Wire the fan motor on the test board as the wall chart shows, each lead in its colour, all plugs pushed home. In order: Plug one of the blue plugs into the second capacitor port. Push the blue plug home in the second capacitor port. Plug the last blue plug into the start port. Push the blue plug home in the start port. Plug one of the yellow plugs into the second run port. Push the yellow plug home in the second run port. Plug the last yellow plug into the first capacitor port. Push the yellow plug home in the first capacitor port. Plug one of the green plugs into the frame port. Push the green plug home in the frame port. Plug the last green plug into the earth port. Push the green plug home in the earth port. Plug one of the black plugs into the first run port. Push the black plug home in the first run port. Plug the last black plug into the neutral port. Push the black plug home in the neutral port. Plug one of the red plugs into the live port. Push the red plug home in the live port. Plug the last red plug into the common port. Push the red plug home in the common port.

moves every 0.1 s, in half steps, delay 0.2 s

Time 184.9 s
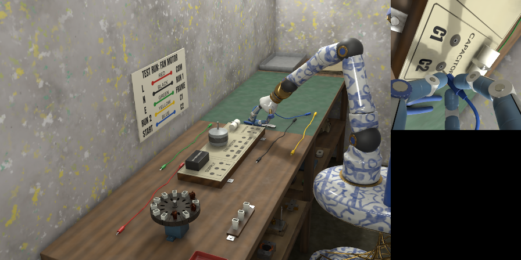C524 R559692705440575529434433535013t500479646i511500643m489500643e641598640

R495508504
R496508506
R500506504
R501506502501500502500
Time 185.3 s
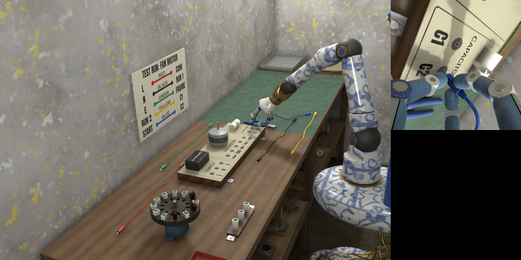C524 R558694706440575529434434534013t500479646i511500643m489500643e641599642

R501506497
R503506496
R501506497
hold
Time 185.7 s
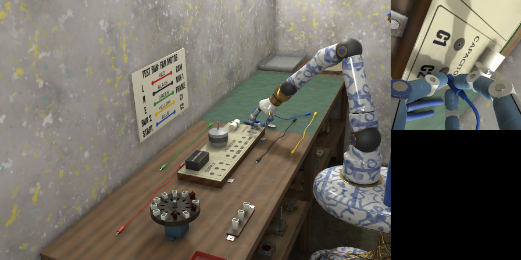C524 R558695706440574529434433534013t500479646i511500643m489500643e642600643

hold
hold
R499508498
R499512498
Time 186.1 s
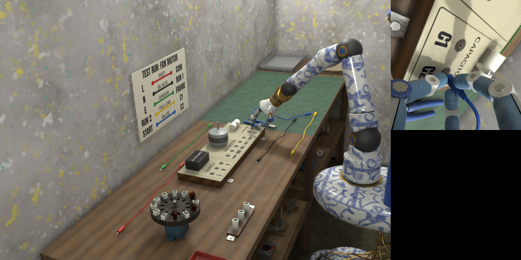C524 R558695706440574529434433534013t500479646i511500643m489500643e642600643

R500516500
R500514500
hold
hold
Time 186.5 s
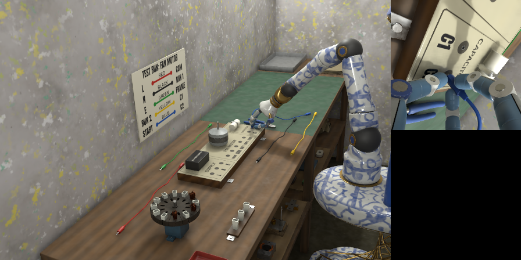C524 R558697706440574529434433534013t500479646i511501643m490501643e642600645

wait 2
R497504499497498493500t500497500i512511503m487512503
R500500500494498487500t500496500i515514504m485514504
R497498499491500482500i515515504m484515504
R500498500491500478500t500495501i506506502m493505502
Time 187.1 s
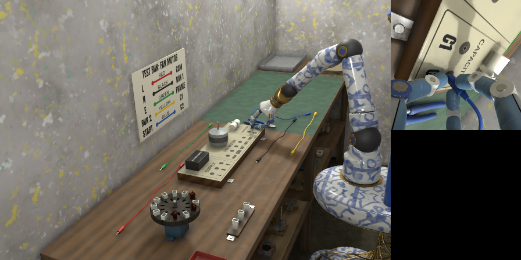C524 R558697706441576528432435534019t500479646i514506644m486506644e639600643

R498498501489500472500i499500500m501499500
R499498503487500468500i497497499
R497496504486500467500t500498501i497497499
R495494504486500467500t500500501
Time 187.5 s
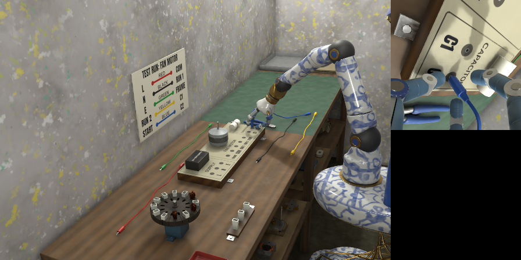C524 R558696705454586521423450539038t500475646i523515647m476514647e630601640

R494490505486500467500t500501500i499499500
R493490503487500468500
R495492503491502476500
R496496502494500483500m501499500
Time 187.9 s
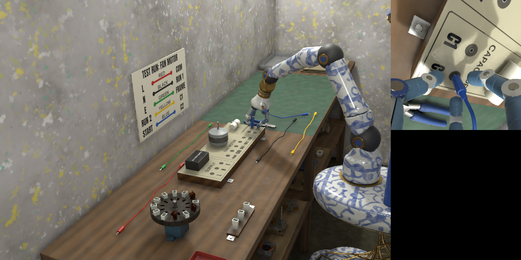C524 R558695706476596511414473543034t500475647i521512646m478513647e620606643

R498498501496500491500
hold
hold
hold
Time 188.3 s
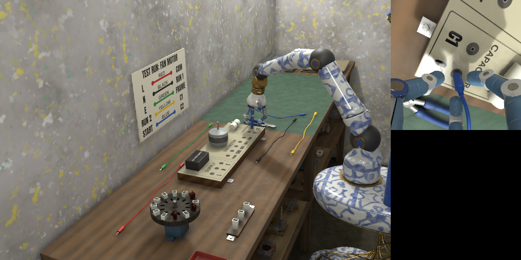C524 R557694706486599507412484544033t500475647i521512646m479512647e617608645

hold
hold
R497500499
hold
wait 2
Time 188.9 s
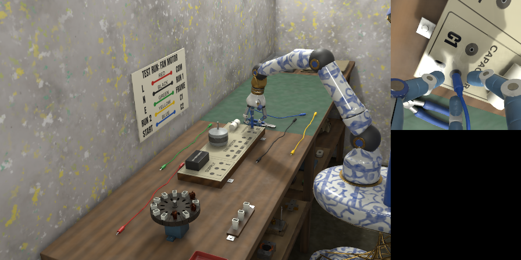C524 R557694706486599507412484544033t500475647i521512646m479512647e616608645

R497500499497500495500t500506500i495497500m506497500
R496500500495500489500t500512500i491495500m510494500
R496500500496500491500t500512500i490494500m510494500
Rt500505498i494496498m507496497
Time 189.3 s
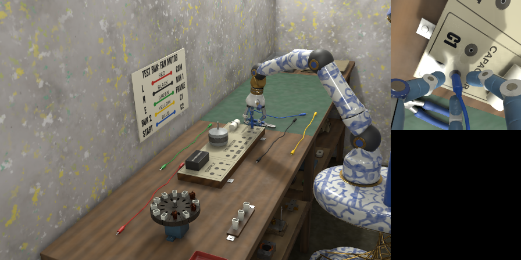C524 R557694706490599505411488544024t500481647i518510647m483510647e615610645

Rt500515492i480489488m520488487
Rt500501500i498499500m502499499
Rt500508497i490495495m511494495
Rt500517491i479488486m522488485
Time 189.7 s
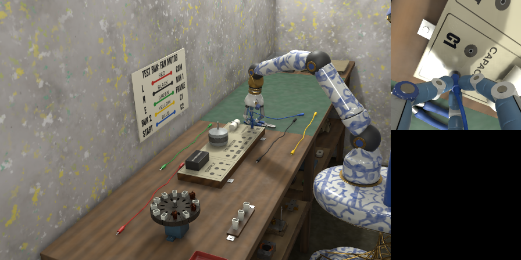C524 R556694706491600504411490544008t500488645i511506645m490505645e614611646

R500502500t500524484i470483475m531483474
R500504500t500522487i473484479m528485478
R500508500t500519488i475485480m525486480
R500514500
R500520500t500518489i475486481m525486481
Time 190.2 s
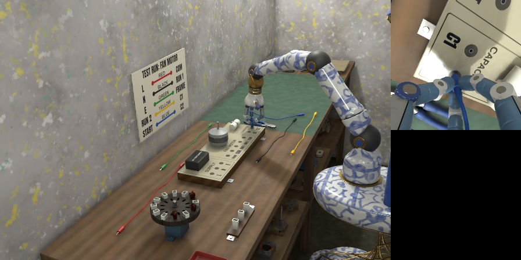C524 R556695706491599505411490544006t500490645i511506645m491505645e614611646

R500522500i475486482m524487482
R500524500t500519489i475485481m525486481
R500518500
hold
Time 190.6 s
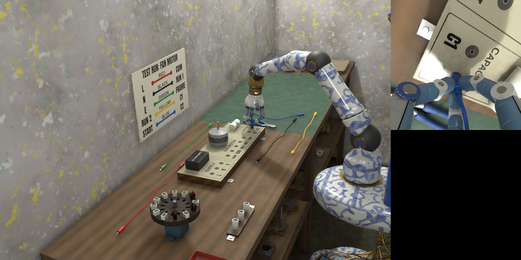C524 R557696706491599505411490544006t500490645i511506645m491505645e614611646

hold
R497512499t500517490i477486483m523487483
R497506499t500506496i488493492m511494492
R499500498t500494501i502501500m497502500
R500496500500500500500t500490502i507504502m492505502
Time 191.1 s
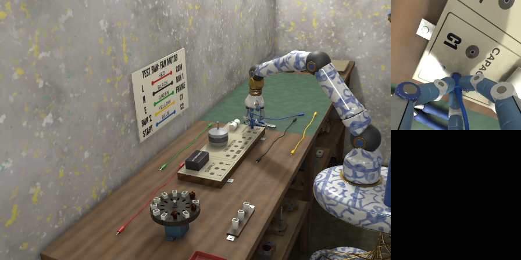C524 R557696706491599505411490544006t500490645i511506645m491505645e614611646

R502488499503500505500t500490502i508504502m491506502
R505480497505500511500m492506501
R518472491510500522500t500498500i502501500m497502500
R532462484513500527500
